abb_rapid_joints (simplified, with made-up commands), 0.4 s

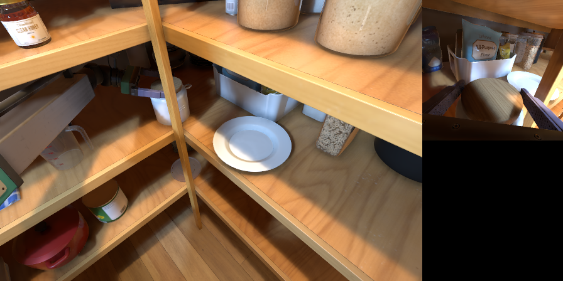R joints -4 82 342 105 84 96, 942 -189 144, 15 -95 -27, -99 -16 0, 128. Torso joints 673. Camera 227 -410 565, 70 8 -71, 6 -100 -6
MoveAbsJ [-4.4,82.3,342.3,105.1,83.5,96.4], v10, fine, tool0;
g_MoveTo 128.0;
Set_torso [672.7];

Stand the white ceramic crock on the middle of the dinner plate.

MoveAbsJ [-5.1,82.2,339.4,104.8,83.9,96.6], v30, fine, tool0;
